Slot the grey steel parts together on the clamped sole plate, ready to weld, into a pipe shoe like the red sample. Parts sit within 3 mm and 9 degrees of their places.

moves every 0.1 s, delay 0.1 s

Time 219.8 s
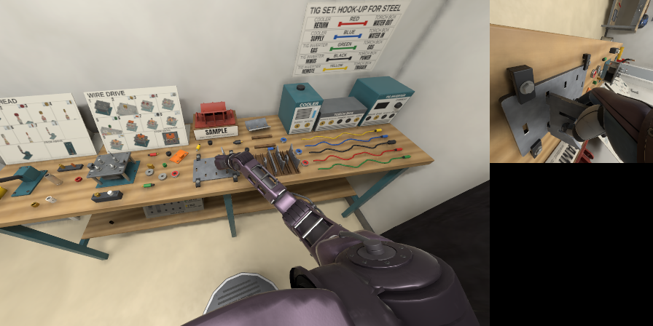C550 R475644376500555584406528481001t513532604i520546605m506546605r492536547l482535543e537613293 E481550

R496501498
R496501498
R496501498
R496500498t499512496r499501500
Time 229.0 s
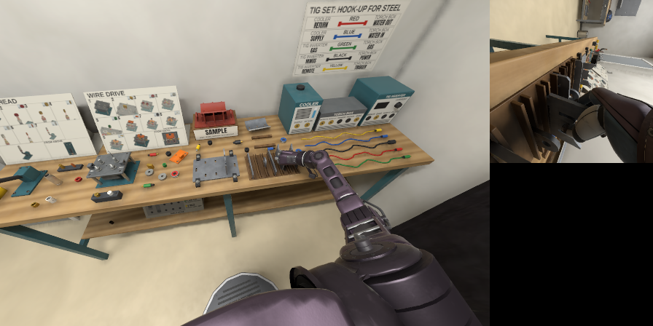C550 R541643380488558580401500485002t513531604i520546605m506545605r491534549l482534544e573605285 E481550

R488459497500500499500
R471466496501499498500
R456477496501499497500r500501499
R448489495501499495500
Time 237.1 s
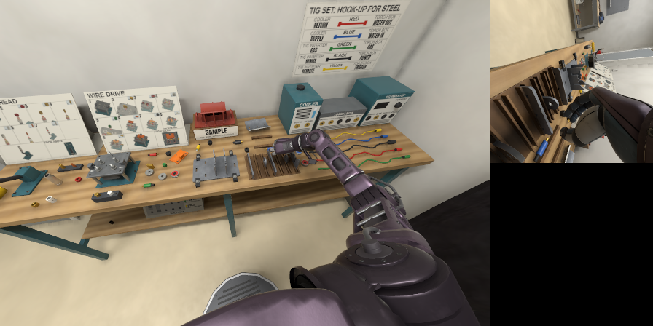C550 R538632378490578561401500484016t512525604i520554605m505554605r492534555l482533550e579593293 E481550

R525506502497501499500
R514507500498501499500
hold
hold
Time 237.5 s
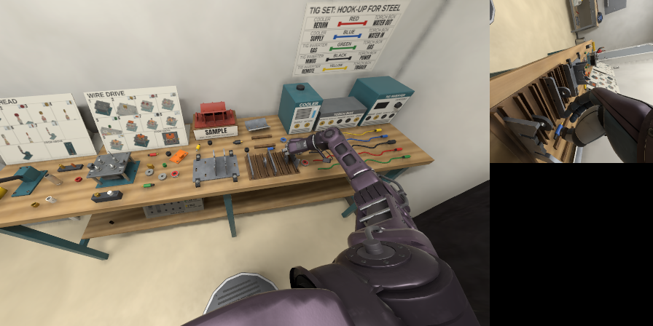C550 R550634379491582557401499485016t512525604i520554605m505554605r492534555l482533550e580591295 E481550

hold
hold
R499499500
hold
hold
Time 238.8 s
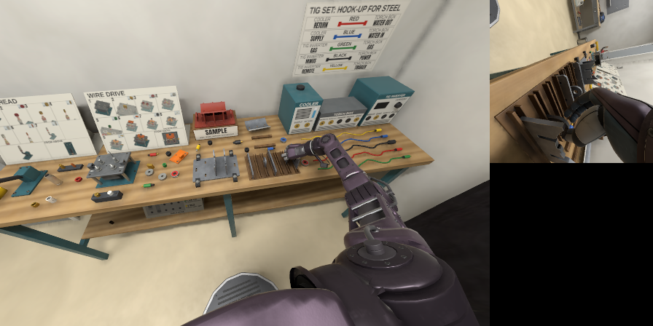C550 R550643380491582557401500484016t512525604i520554605m505554605r492534555l482533550e576594296 E481550

hold
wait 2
Rt500503501i500494500m500495500
hold
Rt500504500i500494500m500495500
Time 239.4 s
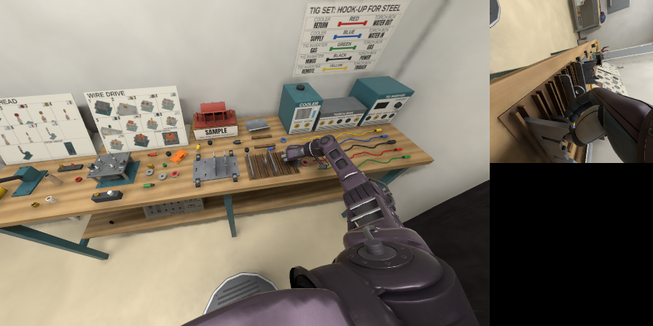C550 R550645380491582557401501484014t512526604i520553606m505552605r492534555l482533550e575594296 E481550

Rt500506500i499494500m500494500
Ri499494500m500495500
Rt500505500i500497500m500494500
Rt501505498i499496498m500498498
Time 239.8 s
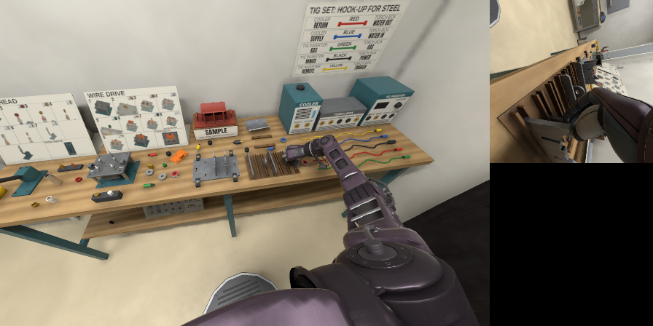C550 R550644380491582557401501484004t512530605i520546607m505546606r492534555l482533550e575594296 E481550

Rt501511496i498494497m500496497r500500498l500500498
Rt502515493i498492496m499494495
Rt501514494r500500497l500500498
Rl500500498
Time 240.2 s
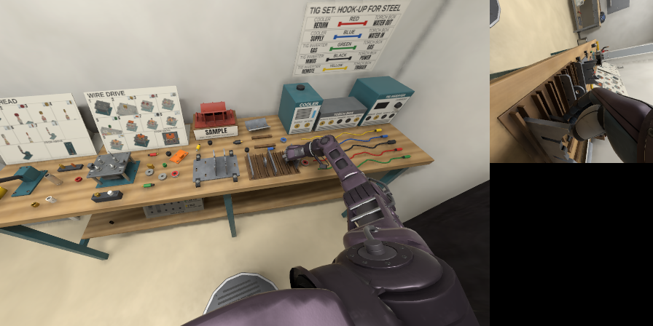C550 R551645380491582557401501484001t513532604i520546606m505545605r492534553l482533548e575594296 E481550

R499494499t501513495m500494497r500500498
R499486499r500500498l501500498
R497476499500499500500
R492467498r500500498l500501498
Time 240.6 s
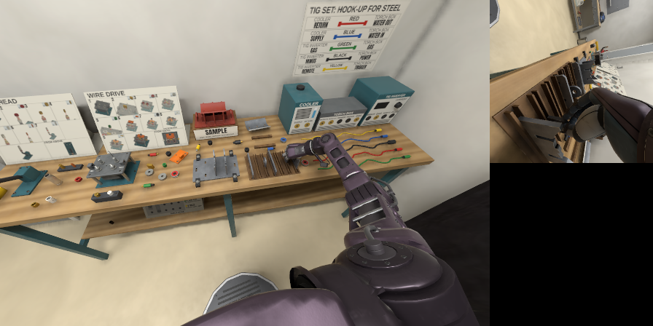C550 R550641380491582557401501484001t512531604i520545605m505545605r492534551l483533546e576593296 E481550

R480468498500499502500
R464479497500499505500r500500498l500500498
R451490496499499506500
R447496496499499507500
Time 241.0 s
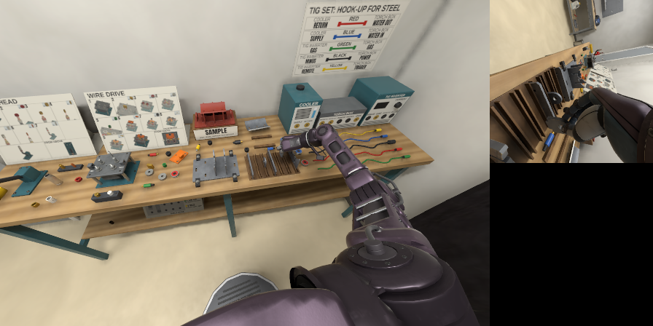C550 R539630379487582556402496483001t512531604i520545605m505545605r492534549l482534544e578592296 E481550

R448498496500499507500r500501499l500501499
R448499496500498507500
R447499496499498507500
R447499496499499507500
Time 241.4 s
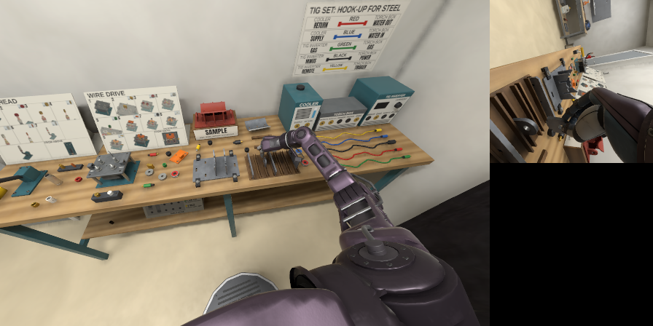C550 R517630378478581555403486481001t512531604i520545605m505545605r492535548l482535543e570597298 E481550

R448500496500499507500r499501499
R448502495500498507500
R456511496499499505500
R470523497500499503500
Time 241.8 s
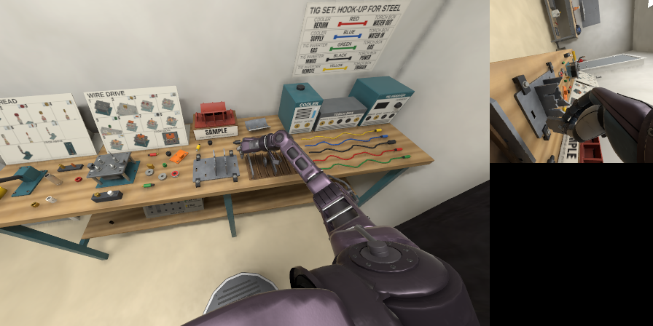C550 R495631377469579553405477479001t512531604i520545605m505545605r491535547l482535543e558601301 E481550

R483528498500499502500
R494524498500500501500
R499514498
R500506498
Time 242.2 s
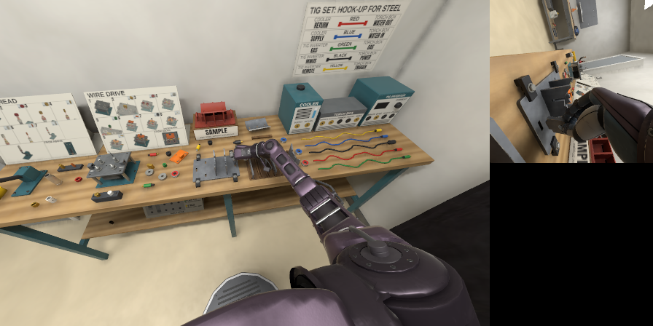C550 R489642377467578553406474479001t512531604i520545605m505545605r491535547l482535543e550605300 E481550

hold
hold
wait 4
R499500498500502501500
R499501497501506503500
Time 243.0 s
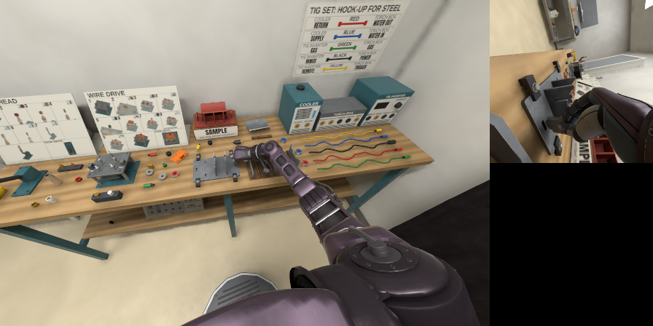C550 R489643377467578553406474479001t512531604i520545605m505545605r491535547l482535543e549605300 E481550

R500502497501507503500
R502502498
R503502499
R503502500
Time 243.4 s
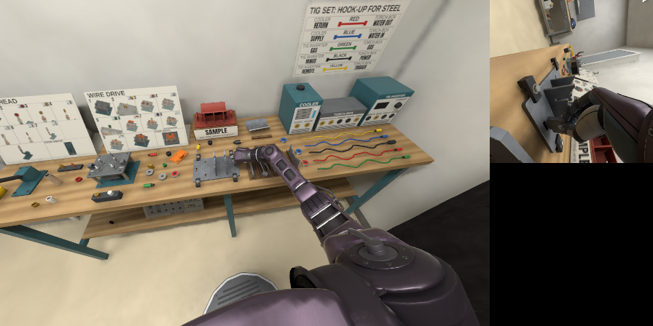C550 R489643376468577556405472485001t512531604i520545605m505545605r491535547l482535543e550608297 E481550

R503502500
R503501499
R500502499500500497500e504497502
R496501499501500493500e504495504
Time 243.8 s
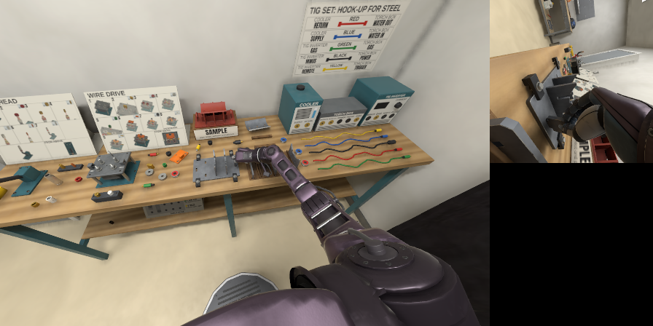C550 R491644377468577556405471485001t512531604i520545605m505545605r491535547l482535543e551608297 E481550

R493500499502500489500
R493500498502500488500
R493500498502500489500
R493500498502500490500
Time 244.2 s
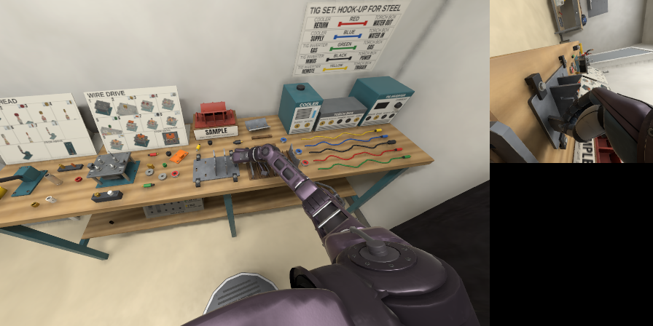C550 R489645377479579557402485485001t512531604i520545605m505545605r491535547l482535543e552606299 E481550

R494500498502500492500
R495500498501500495500
hold
hold
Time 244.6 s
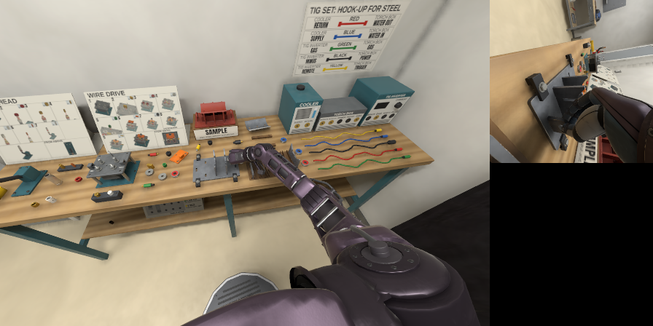C550 R487645376488580559401496485001t512531604i520545605m505545605r491535547l482535543e550605301 E481550

hold
hold
hold
R500500498t503513495r500501500
hold
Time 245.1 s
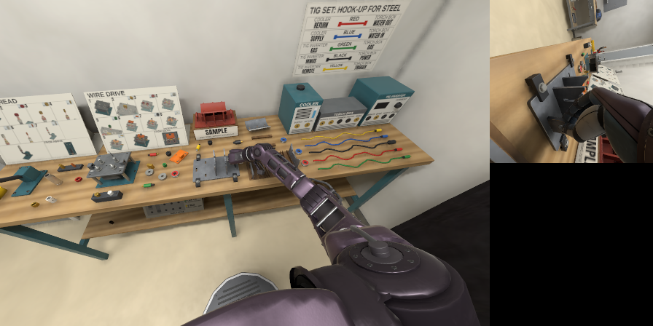C550 R487646376488580559401497485001t512531604i520545605m505545605r491535547l482535543e550605301 E481550

hold
hold
Rt501507498i499496499m500497499
Rt500501500i500499500m500499500
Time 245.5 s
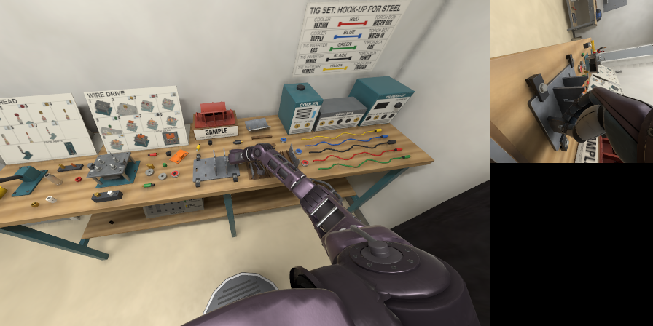C550 R487646376488580559401497485001t512531604i520545605m505545605r491536547l482535543e550605301 E481550

Rt500498500i500502500m500502500
Rt500496500i500504500m500504500
Rt501494500i500508500m500507500r500500501l500500501
Ri500507500m500506500r500498503l500499503
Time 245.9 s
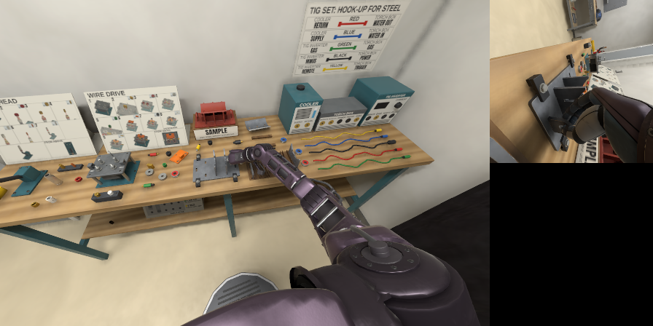C550 R487646376488580558401497485008t512528604i520548606m505549605r491536547l482535543e550605301 E481550

Rt500498500i500504500r500498505l500498505
Rr500499503
Rr500500502l500500503
Rr500500502l500500502
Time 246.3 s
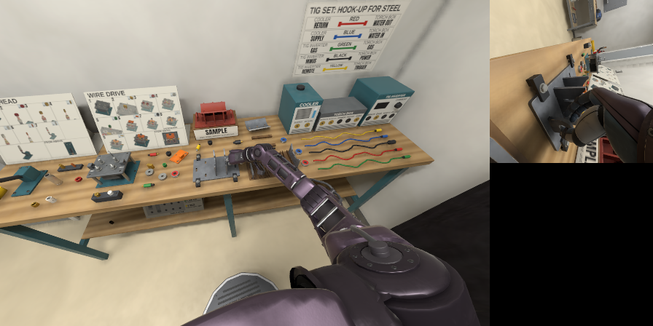C550 R487646376488580559401497485016t512525604i520554606m505554605r491534551l482533547e550605301 E481550

R499495499
R499486499r500500502l501500501
R502476499r500500502l501500501
R506466500501500500500
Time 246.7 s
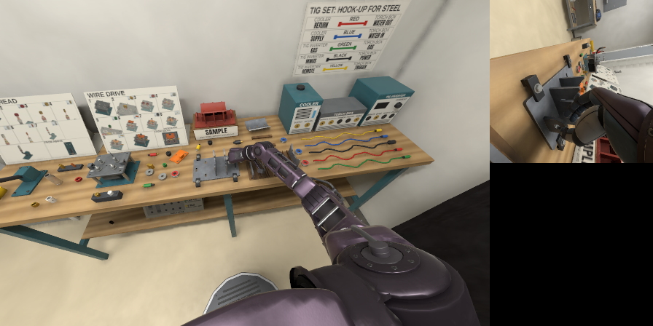C550 R487642376488580559401497485016t512525604i520554606m505554605r491534554l482533549e551604301 E481550

R518466501503500500500
R535478502505500500500
R548492503506500500500
R553498504506500501500
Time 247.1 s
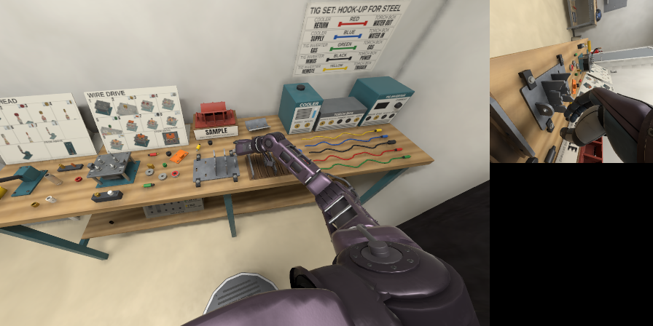C550 R498631377489577563401498485016t512525604i520554606m505554605r491534555l482533550e560600301 E481550

R554500504507500501500
R554500504507500500500
R554500505507500500500
R554501505507500500500
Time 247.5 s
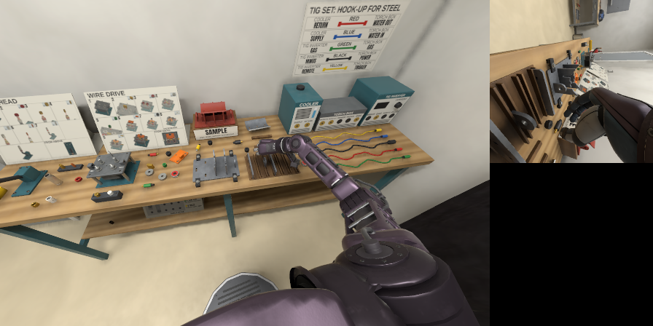C550 R521631379488570570401498485016t512525604i520554606m505554605r491534555l482533550e574598294 E481550

R553501504507500500500
R553500504507500500500
R551501504507500500500
R547504504507501500500
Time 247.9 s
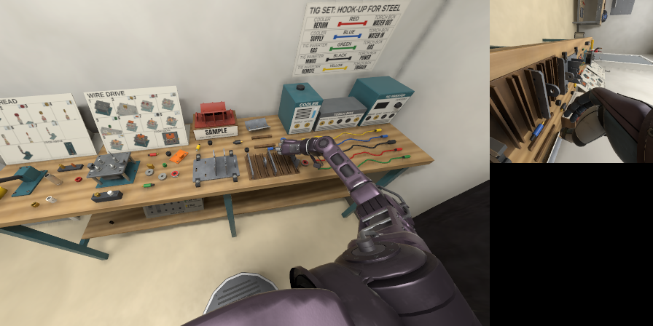C550 R544631381487563577401499484016t512525604i520554606m505554605r491534555l482533550e581596288 E481550

R538506504505501500500
R525509502503500500500
R512508501502500500500
R504504500
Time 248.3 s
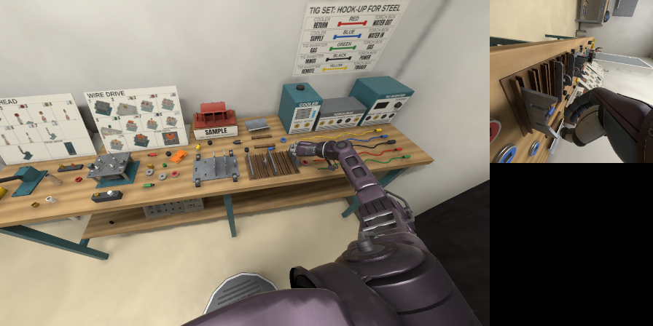C550 R558634382487557581401499484016t512525604i520554606m505554605r491534555l482533550e582596287 E481550

hold
hold
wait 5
R499499500
hold
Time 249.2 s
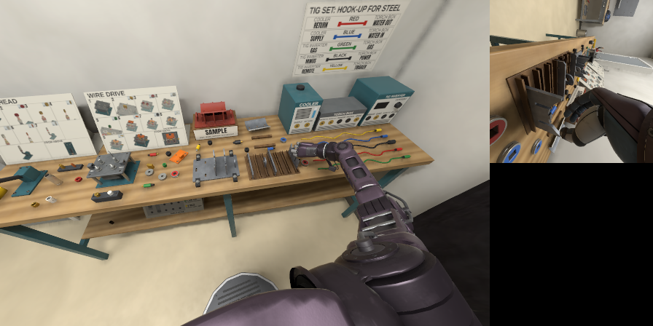C550 R559634382487557581401500485016t512525604i520554606m505554605r491534555l482533550e581597287 E481550

hold
hold
R499506500500500499500
R499513500
R498519500
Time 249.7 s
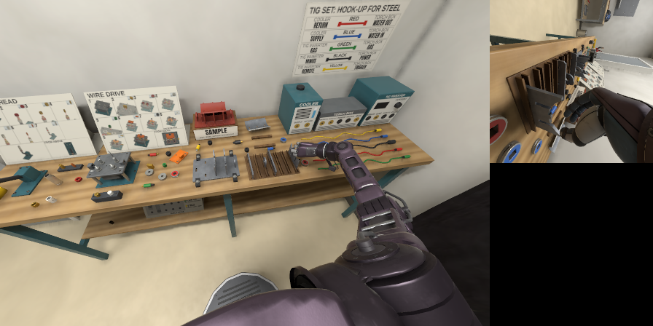C550 R559635383488557581401500485016t512525604i520554606m505554605r491534555l482533550e581597288 E481550

R499522499
R499520499
R499515499500500499500
R499508499
